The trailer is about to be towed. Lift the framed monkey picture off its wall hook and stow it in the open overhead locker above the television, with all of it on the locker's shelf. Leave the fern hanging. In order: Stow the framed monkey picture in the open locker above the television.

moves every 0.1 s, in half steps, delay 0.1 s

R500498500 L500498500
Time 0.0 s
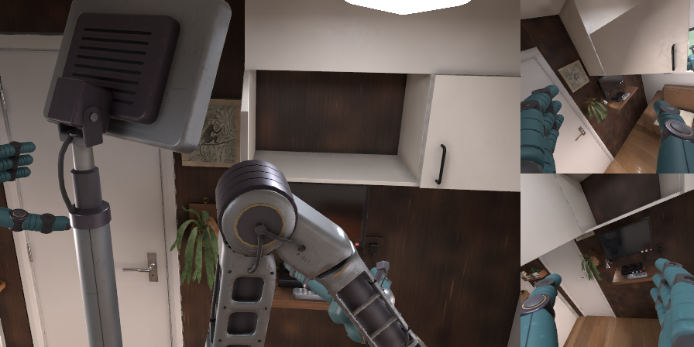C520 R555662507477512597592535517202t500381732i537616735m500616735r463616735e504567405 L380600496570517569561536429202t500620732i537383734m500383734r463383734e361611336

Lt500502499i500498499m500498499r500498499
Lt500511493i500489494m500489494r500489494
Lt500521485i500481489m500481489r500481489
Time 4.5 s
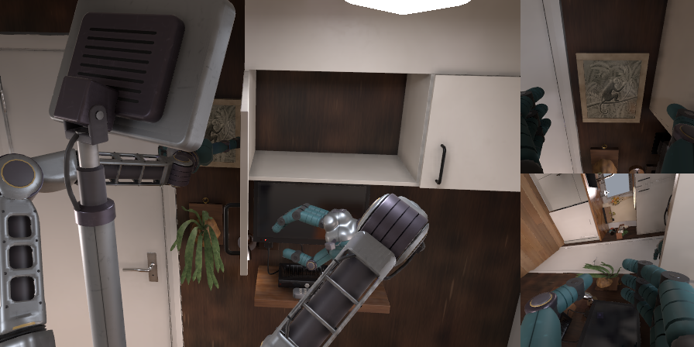C520 R529673578411530535474405517064t500452732i537545734m500545734r463545734e569600451 L451615658506500600600500494202t500641717i537361719m500361719r463361719e364596495

R486502509528484485500
R488504510530484484500
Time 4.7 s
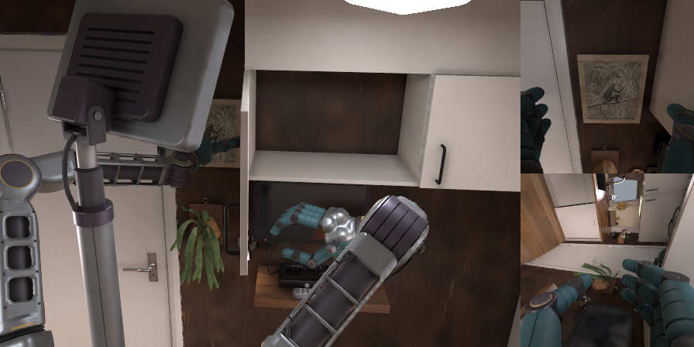C520 R528674579411531533470405508064t500452732i537545734m500545734r463545734e570601452 L451615657506500600600500494202t500641717i537361719m500361719r463361719e364596495

R488506510530484484500 L499498498
R485506510530486484500
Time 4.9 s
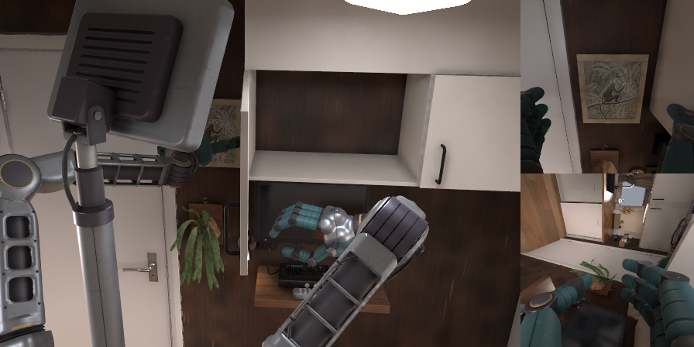C520 R527675580411534530462408493064t500452732i537545734m500545734r463545734e571602455 L451615658506500600600500494202t500641717i537361719m500361719r463361719e364596495

R482504509530488484500
R481504507530488484500
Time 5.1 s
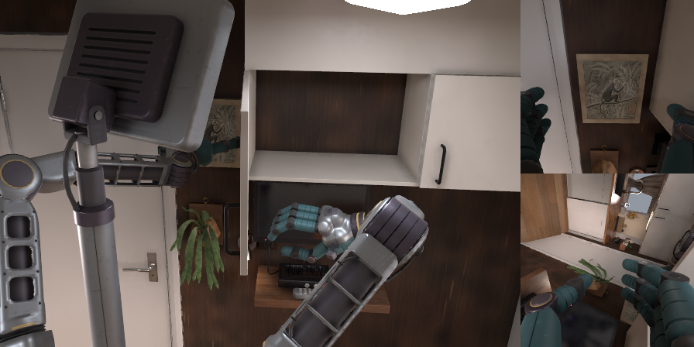C520 R526676582411535530459410483064t500452732i537545734m500545734r463545734e571603455 L451615658506500600600500494202t500641717i537361719m500361719r463361719e364596496

R481504507530488484500
R485504507526492486500 L496496498
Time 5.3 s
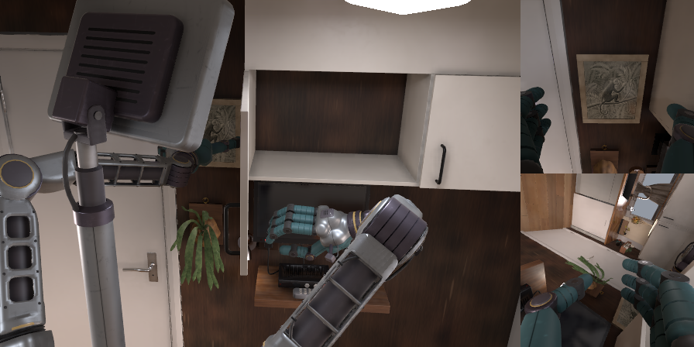C520 R524677583412537530455416471064t500452732i537545734m500545734r463545734e571603456 L451615657506500600600500494202t500641717i537361719m500361719r463361719e364596495

R489504505521494489500
R493500500
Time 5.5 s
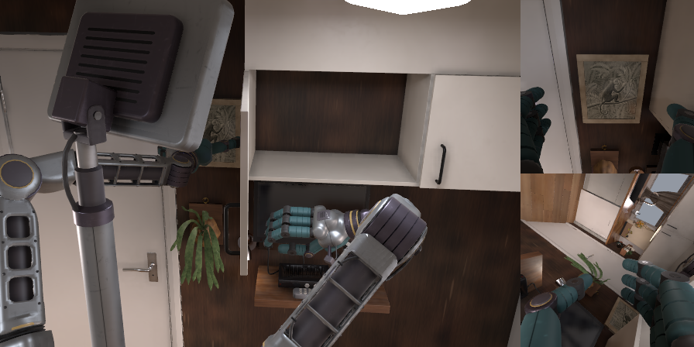C520 R523678584413539530451422461064t500452732i537545734m500545734r463545734e571603456 L451615658506500600600500494202t500641717i537361719m500361719r463361719e364596496

R494498499503500498500
hold
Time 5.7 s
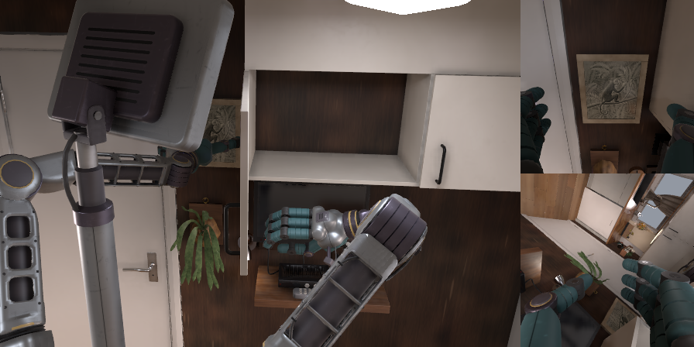C520 R523678584413539531451423459064t500452732i537545734m500545734r463545734e571603456 L451615658506500600600500494202t500641717i537361719m500361719r463361719e364596496

hold
R498494497
hold
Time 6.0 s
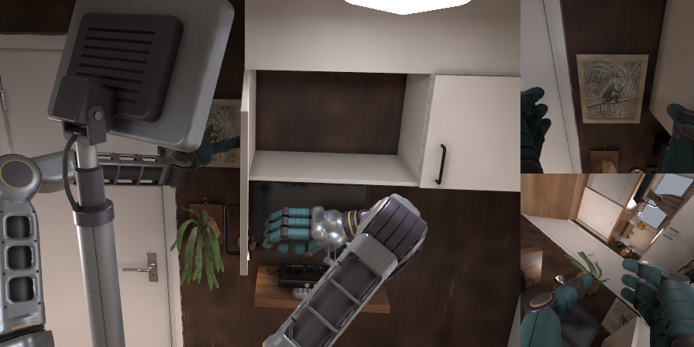C520 R523678584413539531451423459064t500452732i537545734m500545734r463545734e571603455 L451615657506500600600500494202t500641717i537361719m500361719r463361719e364596495

L495494496
R494492494 L494492494
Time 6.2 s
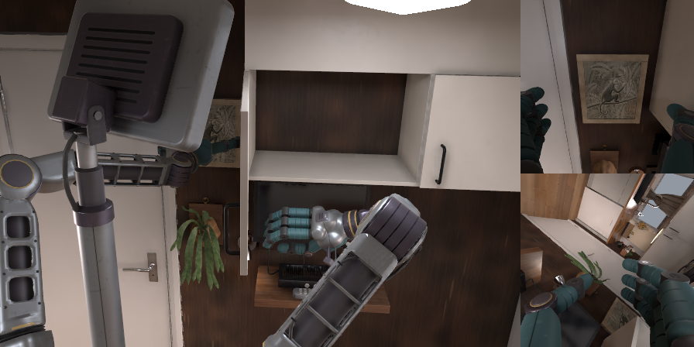C520 R523678584413539531451423459064t500452732i537545734m500545734r463545734e571602455 L451615658506500600600500494202t500641717i537361719m500361719r463361719e364596495

hold
hold
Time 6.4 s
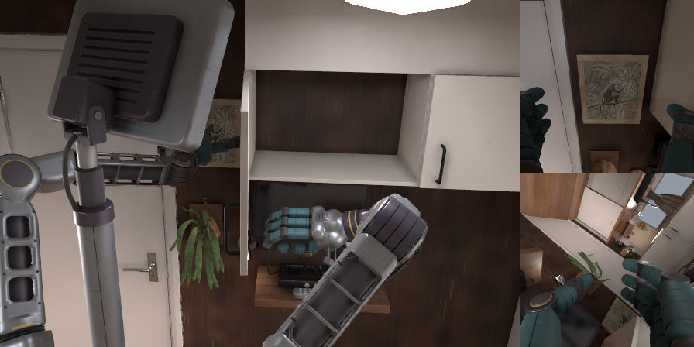C520 R522678584413539531451423459064t500452732i537545734m500545734r463545734e570602455 L451615657506500600600500494202t500641717i537361719m500361719r463361719e364596495

R498496497 L495496496
hold
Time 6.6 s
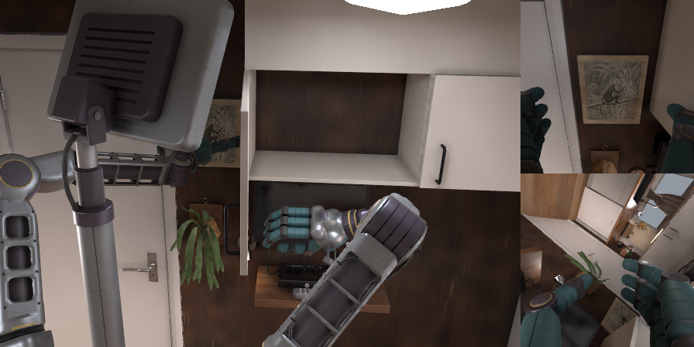C520 R522677583413539531450423459064t500452732i537545734m500545734r463545734e570602455 L451615657506500600600500494202t500641717i537361719m500361719r463361719e364596495

hold
L499500510
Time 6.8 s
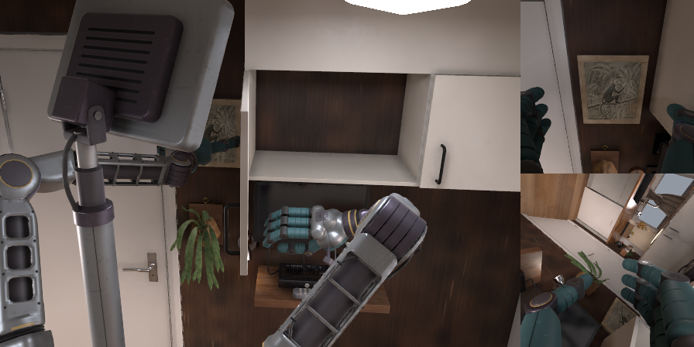C520 R522677584413539531451423460064t500452732i537545734m500545734r463545734e570602455 L451615657506500600600500494202t500641717i537361719m500361719r463361719e364596495

L503504527499500498500e509528537
L510510553
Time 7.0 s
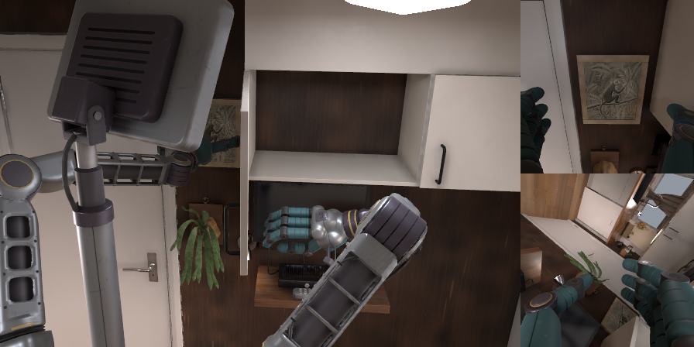C520 R522677583413539531451423459064t500452732i537545734m500545734r463545734e570602455 L451615659506500600600500494202t500641717i537361719m500361719r463361719e364596496

L513516577
L516520589
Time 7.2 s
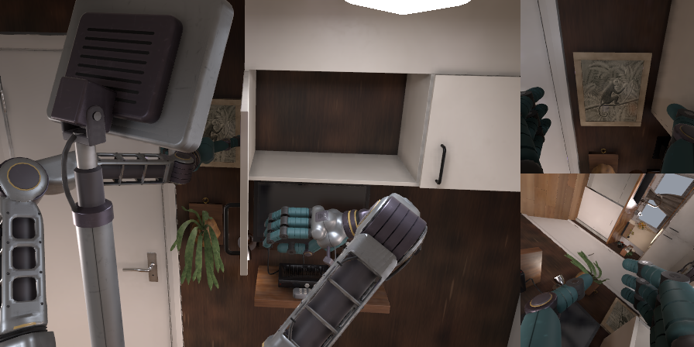C520 R522677583414539531450423460064t500452732i537545734m500545734r463545734e570602455 L453617665506501600600500494202t500641717i537361719m500361719r463361719e365600500

L518518588
L511512571
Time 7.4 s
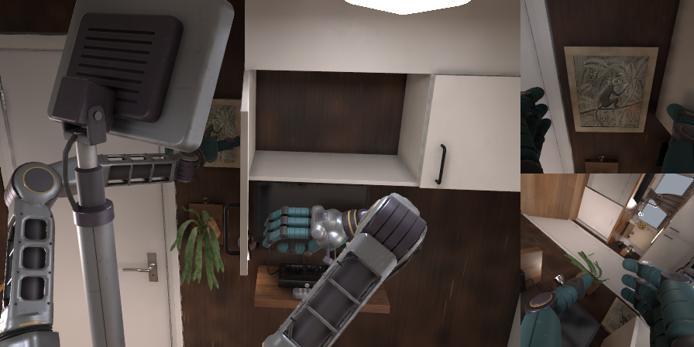C520 R522678584414539531450423460064t500452732i537545734m500545734r463545734e570602455 L455619676506502600600500494202t500641717i537361719m500361719r463361719e370605507

R497494495 L506504551
L500498533
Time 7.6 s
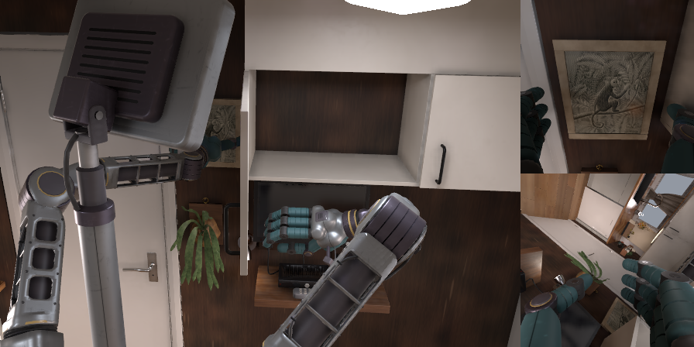C520 R523678584414539531450423460064t500452732i537545734m500545734r463545734e570602455 L457621683506501600600500494202t500641717i537361719m500361719r463361719e374610513

L498496527
L498496527
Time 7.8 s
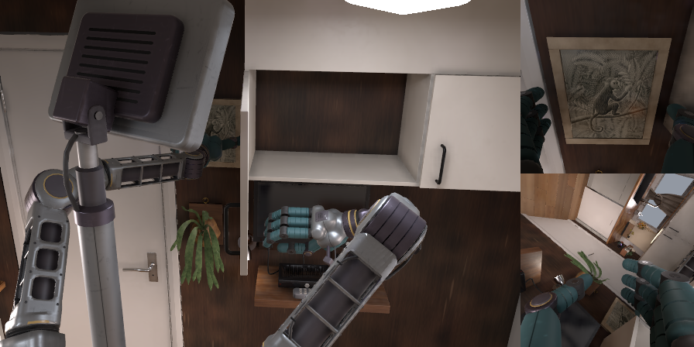C520 R522677583414539531450423459064t500452732i537545734m500545734r463545734e570602455 L457621688506501600600500494202t500641717i537361719m500361719r463361719e377613516

L498498530
L499496529
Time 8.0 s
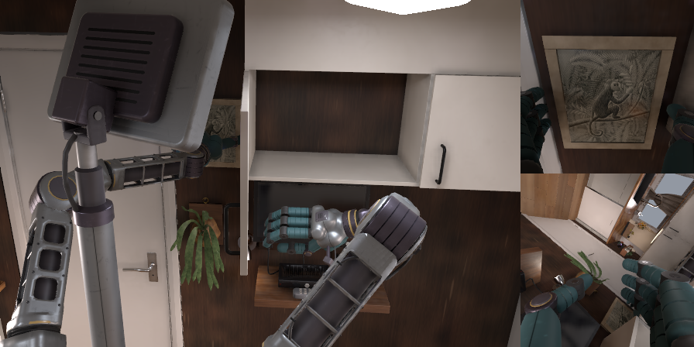C520 R522677584414539531450423460064t500452732i537545734m500545734r463545734e570602455 L457621691506501600600500494202t500641717i537361719m500361719r463361719e379615518

L498494527t500499501i500501501m500501501r500501501
L497494514t500494506i500507506m500507506r500507506
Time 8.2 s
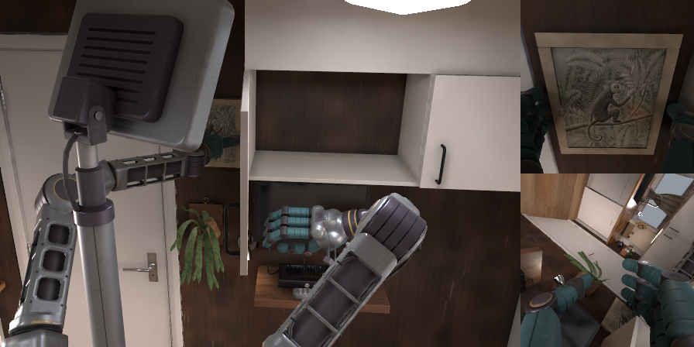C520 R522677584413539531451423460064t500452732i537545734m500545734r463545734e570602455 L458621695506501600600500494202t500641717i537361719m500361719r463361719e382617520

Lt500488509i500512509m500512509r500512509
L495494492t500494503i500504502m500504502r500504502
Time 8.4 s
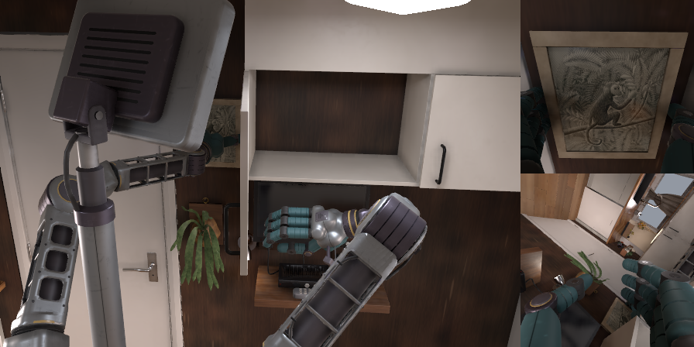C520 R522677584413539531451423459064t500452732i537545734m500545734r463545734e570602455 L458621695506501600600500494202t500638720i537365723m500365723r463365723e382618520

L495496496t500485507i500509504m500509504r500508504
L496498498t500480509i500510504m500510504r500510504
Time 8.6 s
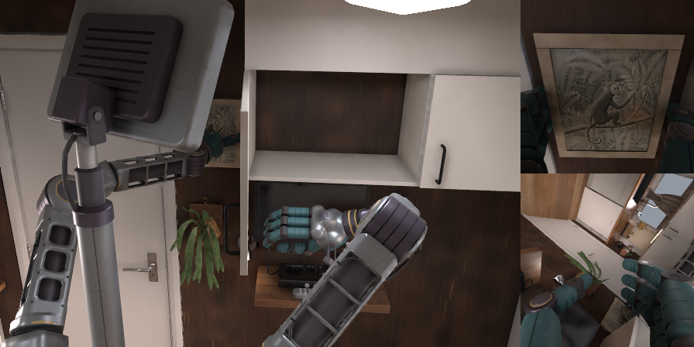C520 R522677583413539531451423459064t500452732i537545734m500545734r463545734e570602455 L458621694506500600600500494202t500636721i537368724m500367724r463367724e382617520

Li500511505m500511505r500512505
L494498494r500511505
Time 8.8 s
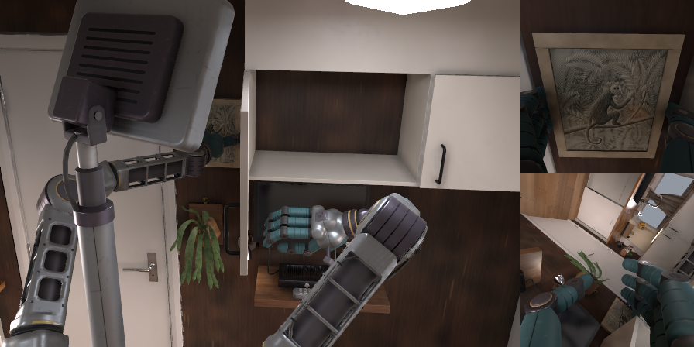C520 R522677584413539531451423460064t500452732i537545734m500545734r463545734e570602455 L458621694506500600600500494202t500634722i537369725m500368725r463368725e381617520

hold
Lt500481508i500509504
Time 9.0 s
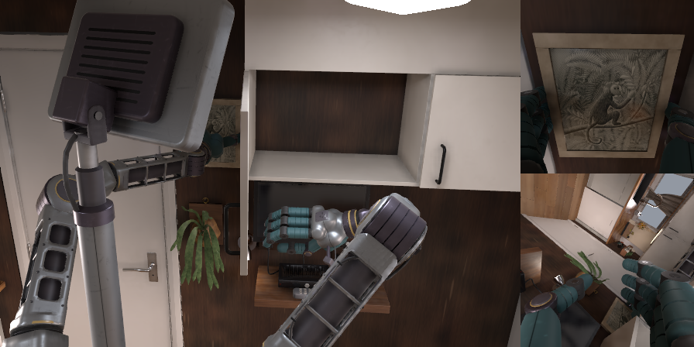C520 R522677584413539531451423459064t500452732i537545734m500545734r463545734e570602455 L458621694506500600600500494202t500634722i537369725m500369725r463369725e381617520

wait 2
L496494498
L496488498
L495484496
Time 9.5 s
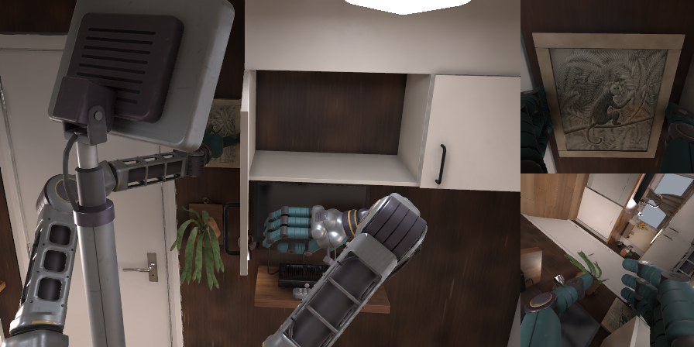C520 R522677584413539531451423459064t500452732i537545734m500545734r463545734e570602455 L458621694506500600600500494202t500634722i537369725m500369725r463369725e381617520

L495482496e505510508
L496484490
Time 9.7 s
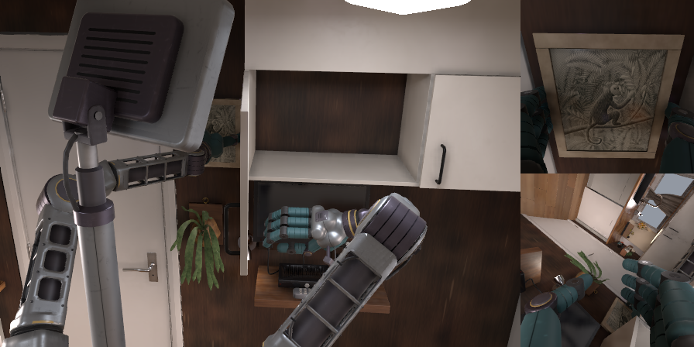C520 R522677584413539531451423459064t500452732i537545734m500545734r463545734e570602455 L458621694506501600600500494202t500634722i537369725m500369725r463368725e381617519

L496490486
L496490474
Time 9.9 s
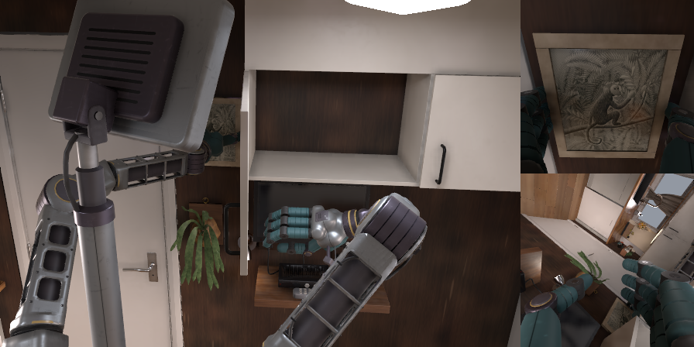C520 R522677584413539531451423460064t500452732i537545734m500545734r463545734e570602455 L458620694506501600600500494202t500634722i537369725m500369725r463368725e380617519

L494492464
L492502453494498499500
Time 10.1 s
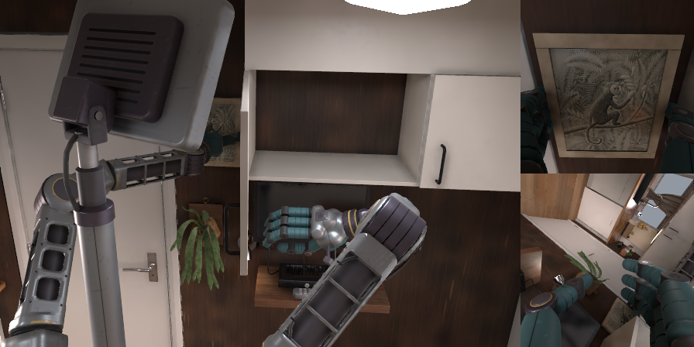C520 R522677584413539531451423459064t500452732i537545734m500545734r463545734e570602455 L457619691506500600600500494202t500634722i537369725m500369725r463368725e378615517

L488516446486498497500
L478534436476498496500
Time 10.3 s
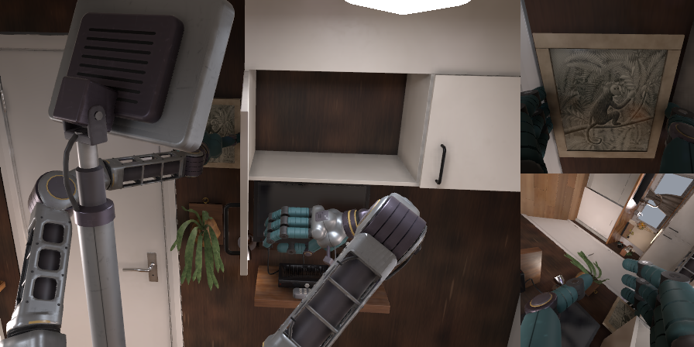C520 R522677584413539531451423459064t500452732i537545734m500545734r463545734e570602455 L457620686506502600600499494202t500634722i537369725m500369725r463368725e376611514

L472550425466496495500
L470558418462498496500
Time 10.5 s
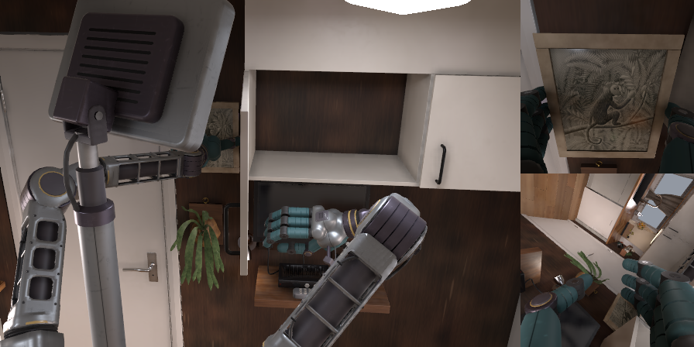C520 R523677584413539531451423459064t500452732i537545734m500545734r463545734e570602455 L454625680505511599600497495202t500634722i537369725m500369725r463368725e373606509

L471562417462500496500e469470463
L470564418463502497500
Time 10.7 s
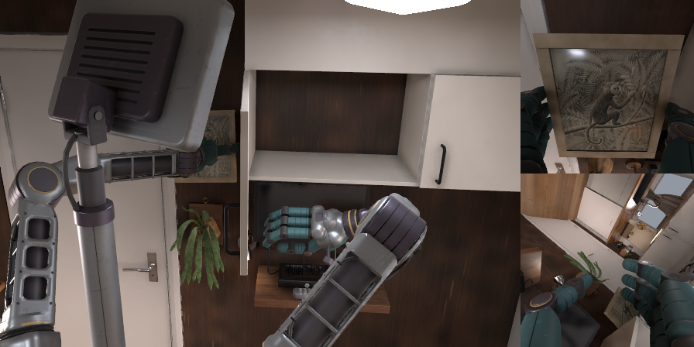C520 R522677584413539531451423459064t500452732i537545734m500545734r463545734e570602455 L452632671505523597600495496202t500634722i537369725m500369725r463368725e368602504

L471566419465506501500
L472564418468510506500
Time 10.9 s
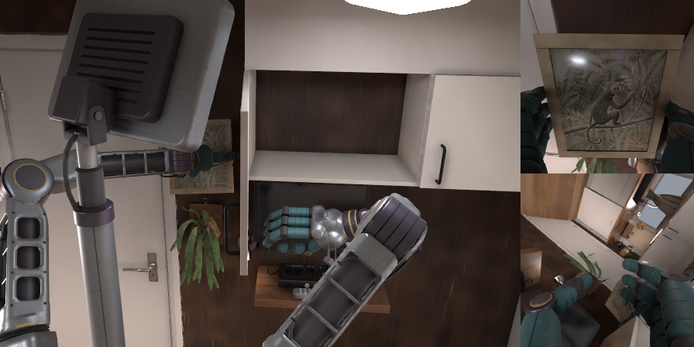C520 R522677584413539531451423459064t500452732i537545734m500545734r463545734e570602455 L449640663507534594600493496202t500634722i537369725m500369725r463368725e364599499

L476566416472514508500
L479566414476518510500
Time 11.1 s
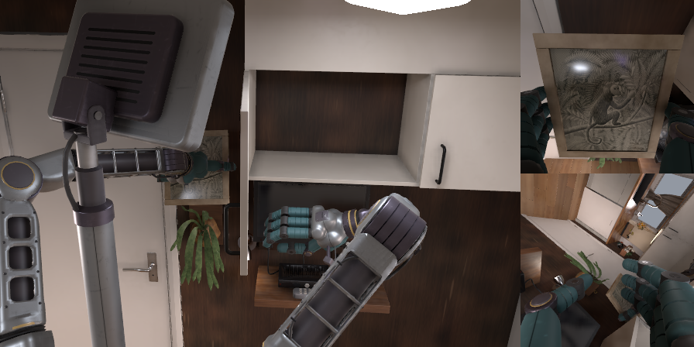C520 R522677584413539531451423459064t500452732i537545734m500545734r463545734e570602455 L447648654510543590600495492202t500634722i537369725m500369725r463368725e360596493

L480568416478522514500
L484568418479528516500e459496469
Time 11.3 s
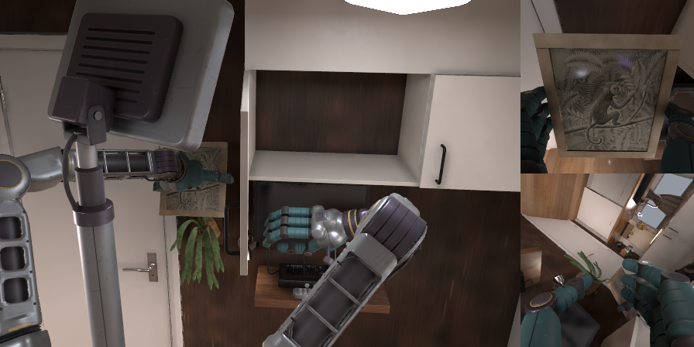C520 R522677584413539531451423459064t500452732i537545734m500545734r463545734e570602455 L445655645514550586599498485202t500634722i537369725m500369725r463368725e356594488

L490568416483530518500e460502473
L496568418486532518500
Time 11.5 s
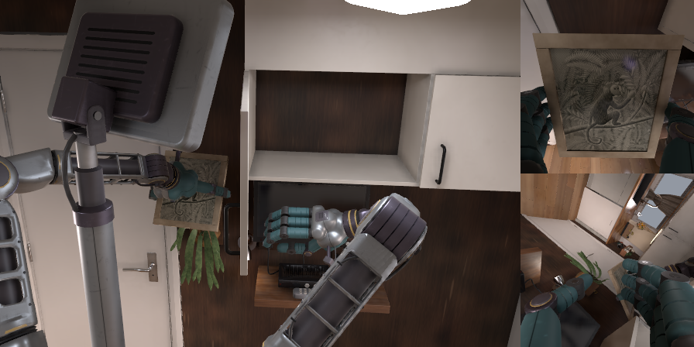C520 R522677584413539531451423459064t500452732i537545734m500545734r463545734e570602455 L444661639518554582597502477202t500634722i537369725m500369725r463368725e354593485

L504568417485532517500
L514566420484532512500
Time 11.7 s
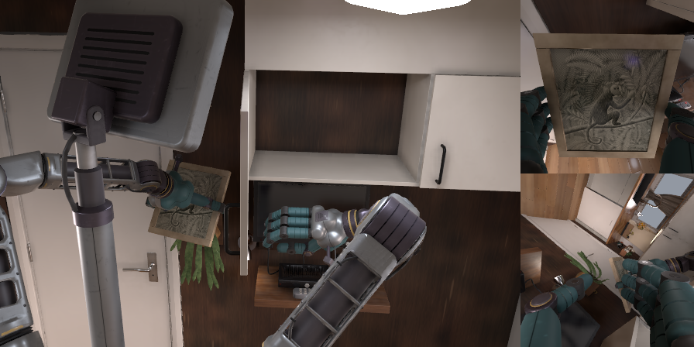C520 R522677584413539531451423459064t500452732i537545734m500545734r463545734e570602455 L444671628525560576593509463202t500634722i537369725m500369725r463368725e348592480

L525568423484530508500t500483508r500511505
L536570430485530502500
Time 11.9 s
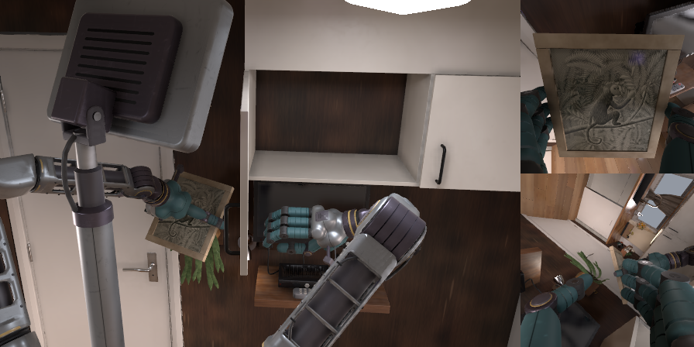C520 R522677584413539531451423459064t500452732i537545734m500545734r463545734e570602455 L445676622529564572589511455202t500634722i537369725m500369725r463368725e347592479

L549568436483530496500
L559568447482530490500
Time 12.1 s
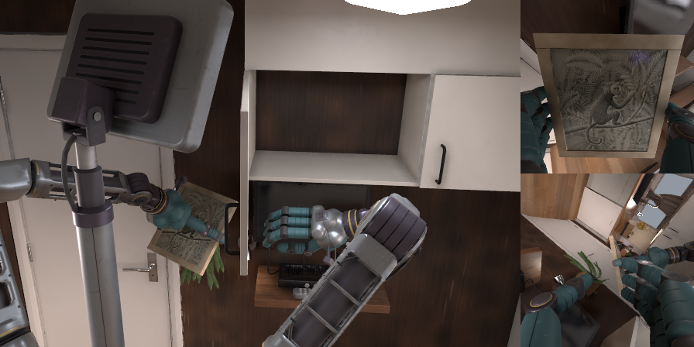C520 R522677584413539531451423459064t500452732i537545734m500545734r463545734e570602455 L449684614535567566583510445202t500634722i537369725m500369725r463369725e344594479

L568566457483530487500
L572564471486532490500
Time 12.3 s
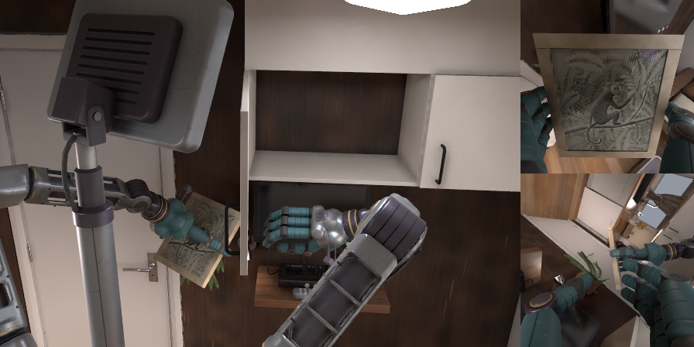C520 R522677584413539531451423459064t500452732i537545734m500545734r463545734e570602455 L457694607545570555576503435202t500634722i537369725m500369725r463369725e338604487

L574558482490534492500
L564544488493530493500
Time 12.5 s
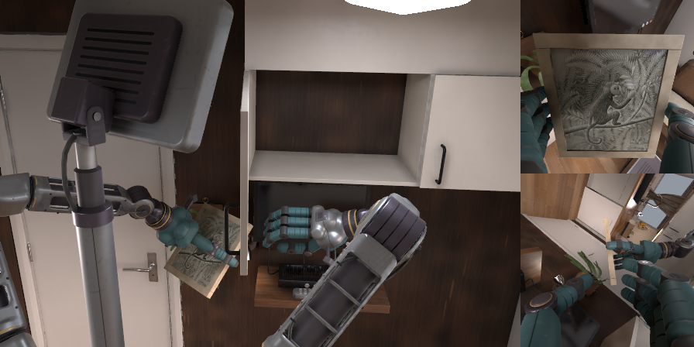C520 R522677584413539531450423460064t500452732i537545734m500545734r463545734e570602455 L463699605551571549570500428202t500634722i537369725m500369725r463369725e336609492

L546530490494522494500
L524512492498512497500
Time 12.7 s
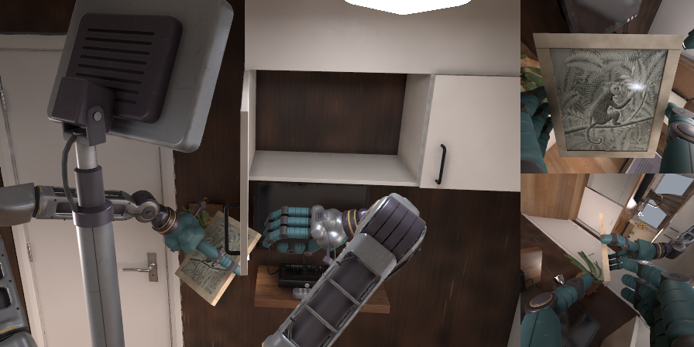C520 R522677584414540531450423460064t500452732i537545734m500545734r463545734e570602455 L471705604557571541561496421202t500634722i537369725m500369725r463369725e334620501

hold
hold
